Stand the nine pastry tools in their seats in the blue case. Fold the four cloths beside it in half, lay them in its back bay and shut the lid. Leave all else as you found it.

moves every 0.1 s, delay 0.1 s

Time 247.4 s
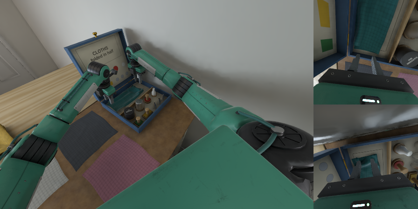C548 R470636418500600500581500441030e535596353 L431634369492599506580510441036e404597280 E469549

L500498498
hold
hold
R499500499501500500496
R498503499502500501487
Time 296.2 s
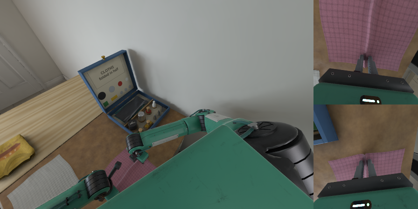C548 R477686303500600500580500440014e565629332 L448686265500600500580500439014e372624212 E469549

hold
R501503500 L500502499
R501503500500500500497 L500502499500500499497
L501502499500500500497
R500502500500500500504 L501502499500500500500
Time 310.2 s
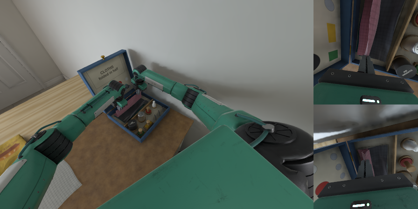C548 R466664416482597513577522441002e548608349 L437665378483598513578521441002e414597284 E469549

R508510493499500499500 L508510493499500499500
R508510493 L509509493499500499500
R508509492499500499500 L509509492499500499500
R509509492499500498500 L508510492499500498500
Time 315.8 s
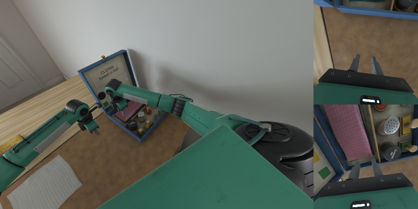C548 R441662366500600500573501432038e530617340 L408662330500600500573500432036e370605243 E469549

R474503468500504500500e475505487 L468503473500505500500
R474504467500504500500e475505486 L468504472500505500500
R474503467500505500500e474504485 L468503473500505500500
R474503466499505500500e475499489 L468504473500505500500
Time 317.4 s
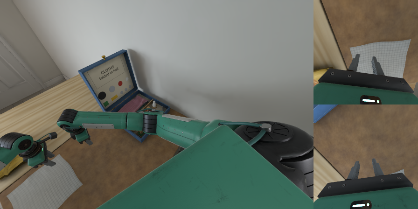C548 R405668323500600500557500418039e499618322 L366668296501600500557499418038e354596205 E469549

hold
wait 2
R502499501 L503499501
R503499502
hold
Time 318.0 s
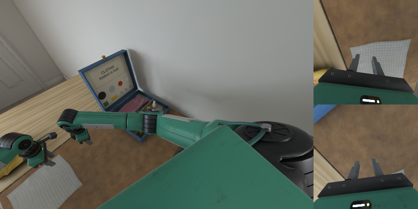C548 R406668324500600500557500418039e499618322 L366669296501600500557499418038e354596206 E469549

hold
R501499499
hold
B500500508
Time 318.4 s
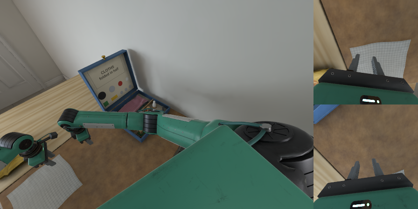C548 R406668324500600500557500418039e499618322 L366669296501600500557499418038e354596206 E469549

B500500524
B500500542
B500500554
R501499498500500500500 B500500561
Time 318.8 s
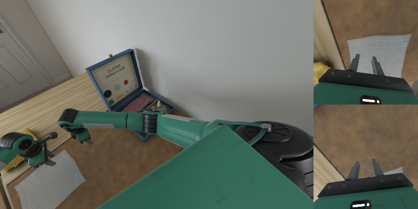C548 R405668323500600500557500418039e496618322 L366669295501600499557499418038e354596201 E469549

B500500561
B500500556
R502499501 B500500545
B500500529
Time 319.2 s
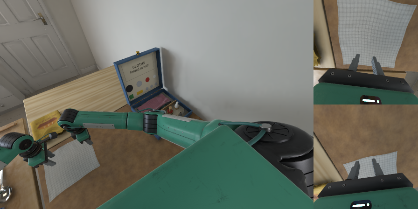C548 R406668324500600500557500418039e498618322 L367669296501600500557499418038e355596204 E469549

B500500512
hold
hold
hold
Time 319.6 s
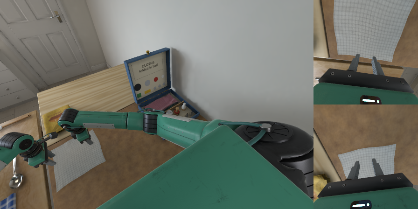C548 R406668324500600500557500418039e499618323 L367669296501600500557499418038e354596206 E469549

hold
R501503499 L501503499
R501507499 L501507499
R501511499 L501511498
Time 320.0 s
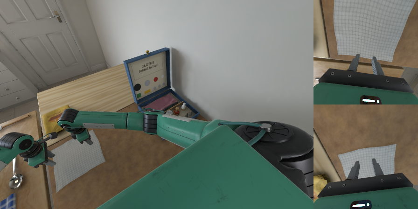C548 R406669324500600500557500418039e499618322 L366670296501600500557499418038e354597206 E469549

R501513499 L501514497
R501515498500499500500 L501515497
R500515498 L501515497500499500500
R500515498 L501515497
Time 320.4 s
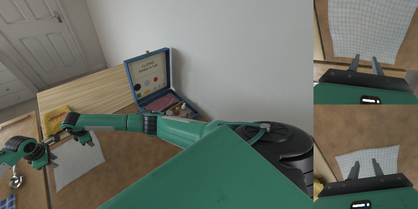C548 R406674323500600500557500418039e499619321 L366675295501600500557499418038e355599205 E469549

R501514499 L501515498
R501513499 L501513499
R501511499 L501511499
R501508499 L501509499
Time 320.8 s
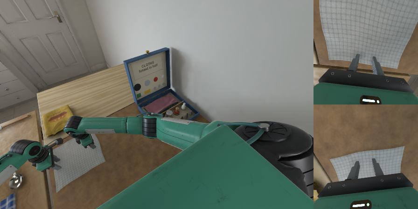C548 R405682323500600500558500418039e498621318 L366683294501600499557499418038e357602206 E469549

R501506500 L502506500
R502503500 L502502500
L501500500
L501500500
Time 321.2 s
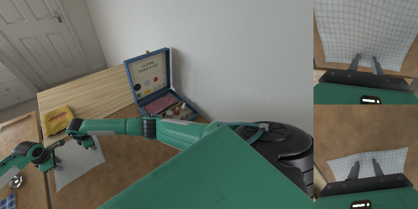C548 R405684323500600500558500418039e498621318 L366685294501600499557499418038e357603206 E469549

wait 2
R501500500 L501501500
R501502500
R501503500
R501503500 L501502500
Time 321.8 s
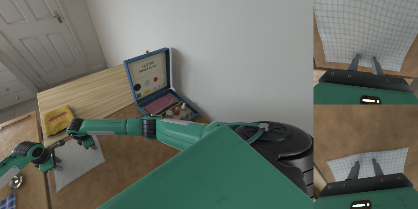C548 R405685323500600500558500418039e498621318 L366685294501600500558499418038e357603206 E469549

R501503500
R501503500500500500497
R501503500500500500508
hold
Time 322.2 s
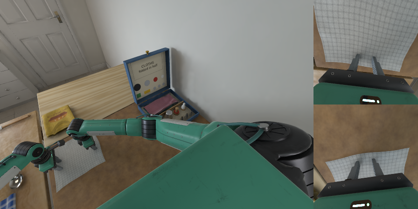C548 R405686323500600500558500418038e497621318 L366686294500600500558499418038e357603207 E469549

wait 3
L501502500500500500500
hold
R501502500500500500496 L501502500500500500495
hold
hold
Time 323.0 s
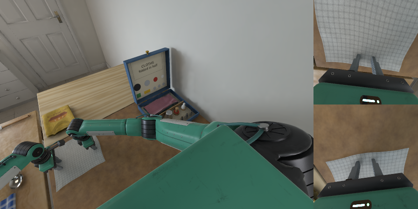C548 R405686323501600500558500418034e497621318 L366685294500600500558500418034e357603206 E469549

hold
R501503499500500501495 L501501499500500500495
hold
L501502500
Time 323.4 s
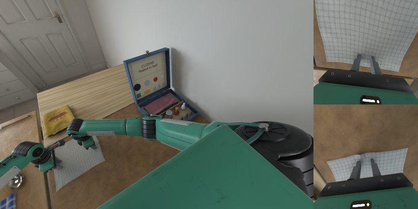C548 R405686323500600500558500418030e497621318 L366685294500600500558500418030e357603206 E469549

R501502500
R501502500500500500496 L501502500500500500495
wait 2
R501503500
R501503500500500500495 L501502499500500500496
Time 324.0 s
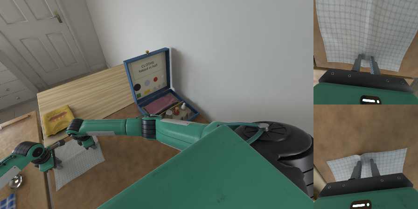C548 R405686323500600500558500418027e497621318 L366685295500600500558500418026e357603206 E469549

hold
hold
R502502500 L501503499
R502502500500500501495 L501503499500500500495
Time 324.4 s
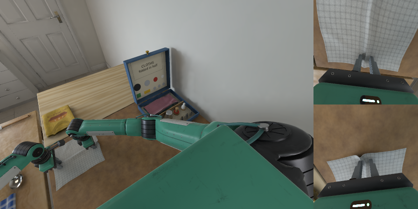C548 R405686323500600500558500418022e497621318 L366686294500600500558500418022e357603206 E469549

L501502499
R501503500
hold
R501499500 L501499500
hold
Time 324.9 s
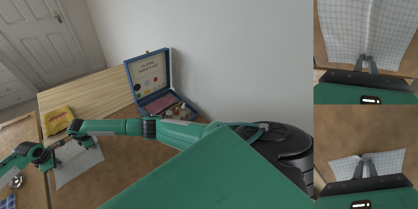C548 R405685323500600500558500418017e497621318 L366685294500600500558500418018e357603206 E469549

hold
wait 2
R501500500
R501501500 L501501500
R501502500
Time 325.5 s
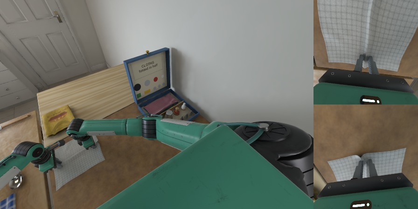C548 R405686323500600500558500418017e498621318 L366685294500600500558500418017e357603206 E469549

L501502500
hold
R501503500 L501503500
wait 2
R501503500500500500495 L501503500500500500495
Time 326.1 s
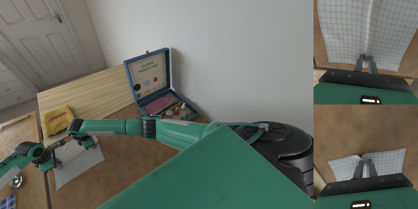C548 R405686323500600500558500418017e497621318 L366686295500600500558500418017e357603207 E469549

hold
R501502500
L501502500
R501502500500500500496 L501502500500500500496
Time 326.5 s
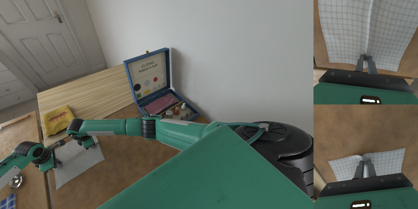C548 R405686323500600500558500418013e497621318 L366685295500600500558500418013e357603207 E469549

L501502499500500500505
R501503500500500501497 L501502499500500500492
L501502499500500500497
R502502500 L501503499500500500495
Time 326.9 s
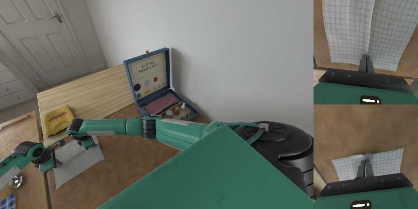C548 R404686323500600500558500418004e497621318 L366685295500600500558500418003e357603206 E469549

hold
hold
R502503500 L501502499
hold
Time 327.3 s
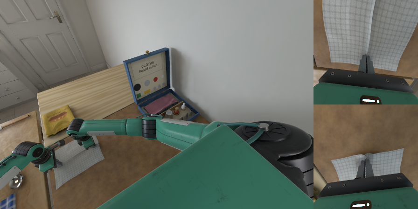C548 R405686323499600500558500418004e497621318 L366685295500600500558500418002e357603206 E469549

hold
L501503499
hold
hold
hold
hold
L501502499
hold
hold
L501503499
hold
hold
hold
L501502499
hold
L501503499
hold
hold
hold
L501502499
hold
L501503499
hold
hold
hold
L501502499
hold
L501503499
hold
hold
hold
L501502499
hold
L501503499
hold
hold
hold
hold
L501502499
hold
L501503499
hold
hold
hold
L501502499
hold
L501503499
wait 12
R501499500
hold
R501500500500500500495
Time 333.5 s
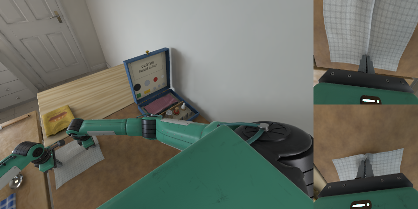C548 R405685323500600500558500418003e498621318 L366685294500600500558500418002e357603206 E469549

hold
hold
R501500500500500500510
R501500500500500500507
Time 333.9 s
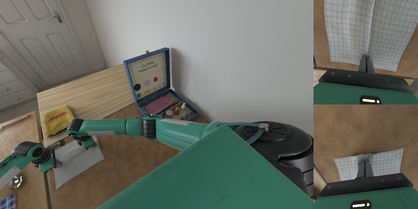C548 R405686323500600500558500418004e498621318 L366685294500600500558500418002e357603206 E469549

hold
hold
hold
hold
R501499500500500501495
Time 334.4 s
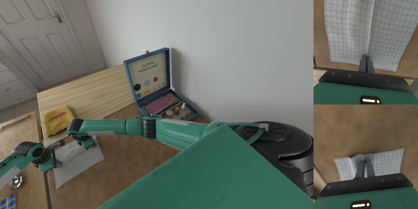C548 R405686323500600500558500418009e497621318 L366685294500600500558500418002e357603206 E469549

hold
R501500500500500500500
hold
hold
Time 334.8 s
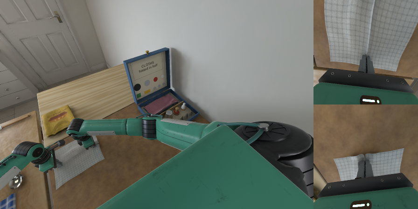C548 R405686323499600500558500418003e498621318 L366685294500600500558500418002e357603206 E469549

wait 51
R501500500
hold
hold
R501499500 L501499499
R501497499 L501495499
R501490499500499500500 L501488500500499500500
R501483499 L502482500
R502479500 L502478499
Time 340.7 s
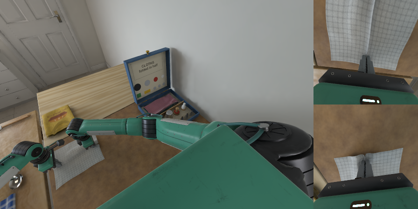C548 R405683323500600500559500419003e498620319 L366682294500600500558500419002e357602205 E469549

R502477500500499500500 L501477499500499500500
R501476499 L501476499
R501477499 L501476500
R501477500 L501476500
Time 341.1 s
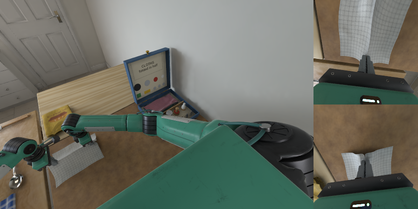C548 R405673322500600500559500420003e499617322 L366672294500600500559500419002e355598204 E469549

R501476500e497494503 L502476499
R502476500e497495502 L501476499
R502476499 L501476499500500501500
R502476500 L501476500
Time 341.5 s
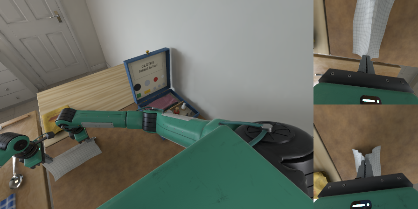C548 R405664323500600500559500420003e498616324 L366663294500600500559500419002e353595203 E469549

R502477500 L501476500
R501477500e496487508 L501476499
R501477499e496482511 L501477499
R502477499 L501478500
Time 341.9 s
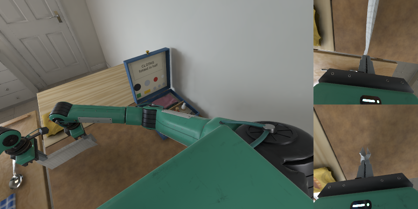C548 R405653323499600500559500419003e497609328 L366652294500600500559500419002e352591202 E469549

R502480500 L502481500
R502484500 L502484499
R501487500e497489506 L501486499
R501491499e497487507 L501490499
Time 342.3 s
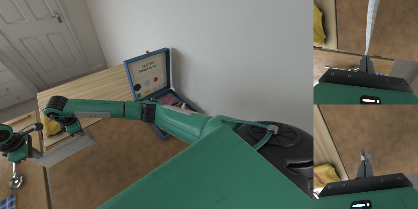C548 R405645323499600500559500419003e497606331 L366645294500600500559500419002e351588202 E469549

R502494500e498490505 L501494500
R502496500e498494503 L501496500
Re498498500
hold
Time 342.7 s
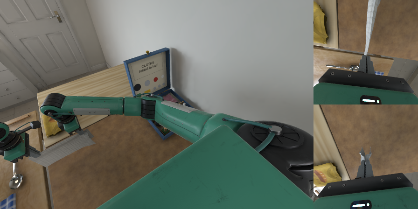C548 R405643323500600500559500419003e497603332 L366642294500600500559500419002e351588202 E469549

hold
hold
hold
hold
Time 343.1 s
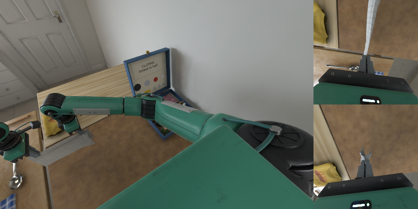C548 R405643323500600500559500419003e497603332 L366643294500600500559500419002e351588202 E469549

hold
hold
hold
hold
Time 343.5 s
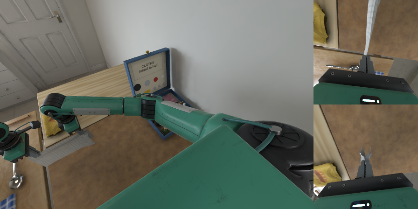C548 R405643323500600500559500419003e497603332 L366643294500600500559500419002e351588202 E469549

hold
B500500497
B500500486
B500500469
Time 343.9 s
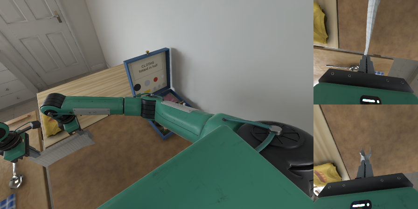C548 R405643323500600500559500419003e498603333 L366643294500600500559500419002e351588204 E469549

B500500453
R503499501500500500500 B500500443
L502499500 B500500439
B500500440
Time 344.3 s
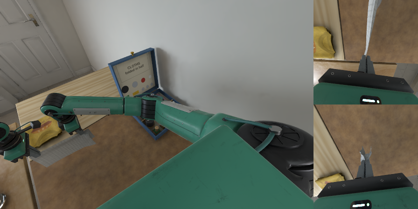C548 R405644323500600500559500419003e500603332 L367643294500600500559500419002e351588206 E469549

B500500448
B500500461
B500500478
hold
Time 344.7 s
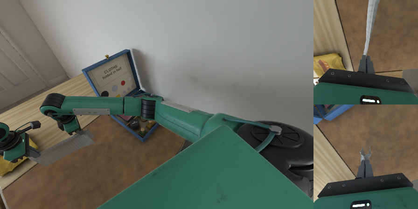C548 R405643322500600500559500420003e497603332 L366643294500600500559500419002e351588202 E469549

hold
hold
R502499501
hold
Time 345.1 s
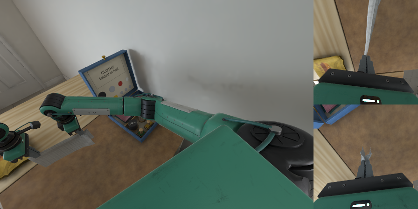C548 R405643322500600500559500420003e497603332 L366643294500600500559500419002e351588203 E469549

hold
hold
hold
hold
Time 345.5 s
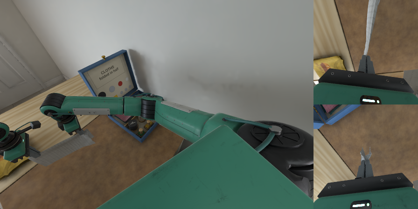C548 R405643323500600500559500420003e497603332 L366643294500600500559500419002e351588202 E469549

hold
hold
hold
R504499503 L505499502
